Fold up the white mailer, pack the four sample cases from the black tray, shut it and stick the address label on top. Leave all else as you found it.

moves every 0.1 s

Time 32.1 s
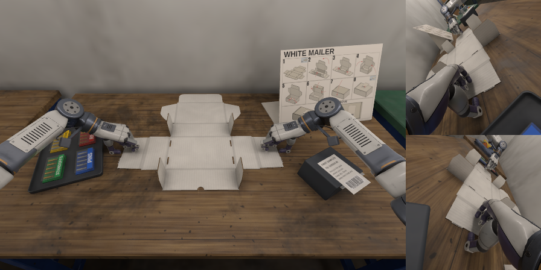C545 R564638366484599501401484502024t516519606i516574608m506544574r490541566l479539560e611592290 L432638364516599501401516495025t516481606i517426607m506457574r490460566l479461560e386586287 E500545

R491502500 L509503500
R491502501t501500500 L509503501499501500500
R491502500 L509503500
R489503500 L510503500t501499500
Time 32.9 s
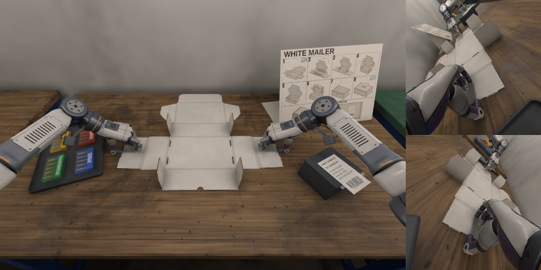C545 R561637366486599501401486503029t517515608i516574608m506544574r490541566l479539560e610593290 L435637364515599501401515495029t518485608i517426607m506457574r490460566l479461560e386586288 E500545

R492496499t501507497 L508497499t500492497
R491494499t500508496 L508494499t500491497
R491491499t499509495 L508491500t499490496
R490489500t498510495e501495503 L510489500t499489495
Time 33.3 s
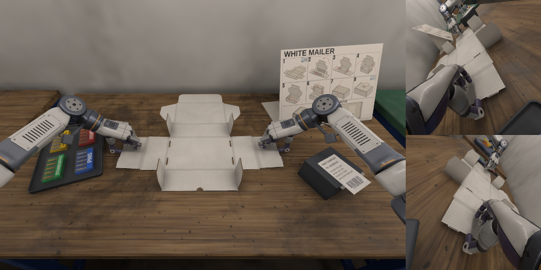C545 R561635366486599501401486503028t519516608i516574608m506544574r490541566l479539560e611592290 L435635364515599501401515495030t519486609i517426607m506457574r490460566l479461560e386585287 E500545

R489488500t498510494 L512488500t499489494
R487487500t498510494 L514487500t499488493
R484487500t498510493 L517486500t499488493
R481488500 L520487500
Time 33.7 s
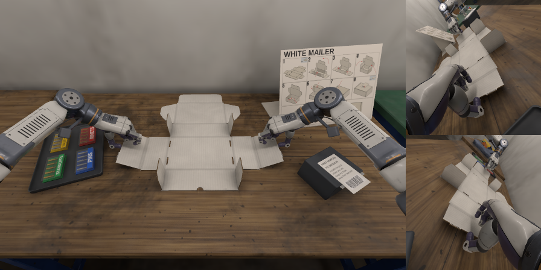C545 R560628366486599502401486503024t519520605i516574608m506544574r490541566l479539560e612589291 L436628365514599501401515494025t519481605i517426607m506457574r490460566l479461560e385583289 E500545

R477490500t498508495 L524489500
R475493500 L526494500
R474497501 L527498501e505499506
R475500502t500498501 L526501502t500501501
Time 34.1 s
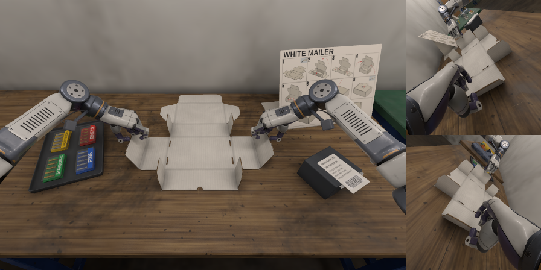C545 R552622366485599502401485502015t517528600i516574608m506544574r490541566l479539560e611588293 L444622365515599502401516495016t518472600i517426607m506457574r490460566l479461560e386581291 E500545

R475501502t501496502 L526502502
R475503502t501495503 L525504502t501505503
R476506502t501493504 L524506502t501507504
R477509502t501491505 L522508502t501509505
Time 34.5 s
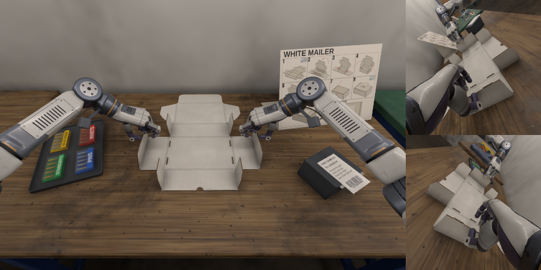C545 R542620366485599502401484502017t518527602i516574608m506544574r490541566l479539560e607589296 L454620365516599501401516495017t519473602i517426607m506457574r490460566l479461560e389581293 E500545

R480511501t501490505 L519511501t500511505
R484513501t501489504 L516512501t500510504
R491506501t500495502 L510505501t500505502
R499502499 L502501499
